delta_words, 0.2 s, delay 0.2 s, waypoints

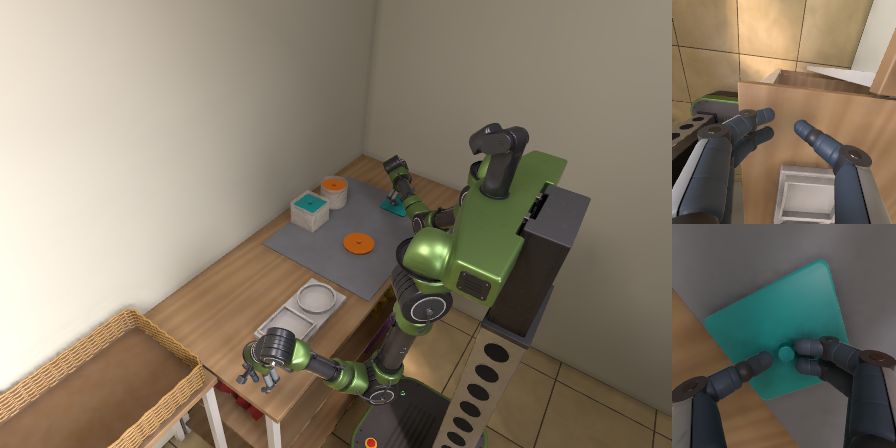R 352 1184 1653, -1 100 0, -81 0 -58, 21, tips 0 -19 129, 12 19 131, -12 18 131. L -156 1125 678, 0 100 0, -84 0 55, 21, tips 0 20 145, 12 -18 146, -12 -18 146. Base. Camera 2009, 3 63 78, 100 -5 0

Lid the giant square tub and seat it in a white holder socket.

R left 1 down 9 tipaway 0 close 1t500500500i500500500m500500500 L up 1 away 1 cw 1 close 1t500500500i500500500m500499500 B500500500
